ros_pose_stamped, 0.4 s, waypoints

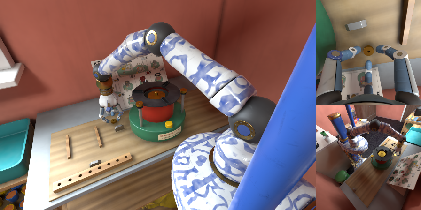R 592 251 824, 0 0 -100, 68 73 0, 43, tips 0 -29 147, 26 14 147, -25 15 147. Base. Camera -107 336 1366, 73 -36 -58, -46 -89 -3
pose: {position: {x: 0.5923, y: 0.2514, z: 0.8237}, orientation: {x: 0.368, y: 0.930, z: 0.001, w: 0.002}}
gripper: {position: 0.0426}
thumb: {thumb_x: 0.0000, thumb_y: -0.0292, thumb_z: 0.1465}
index: {index_x: 0.0258, index_y: 0.0144, index_z: 0.1466}
middle: {middle_x: -0.0252, middle_y: 0.0148, middle_z: 0.1466}
base: {forward: 0.0000, left: 0.0000, turn_left: 0.000}

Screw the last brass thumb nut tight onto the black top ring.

pose: {position: {x: 0.5935, y: 0.2520, z: 0.8056}, orientation: {x: 0.369, y: 0.930, z: 0.001, w: 0.002}}
gripper: {position: 0.0269}
thumb: {thumb_x: 0.0000, thumb_y: -0.0244, thumb_z: 0.1456}
index: {index_x: 0.0217, index_y: 0.0125, index_z: 0.1456}
middle: {middle_x: -0.0214, middle_y: 0.0125, middle_z: 0.1457}
base: {forward: 0.0000, left: 0.0001, turn_left: 0.000}
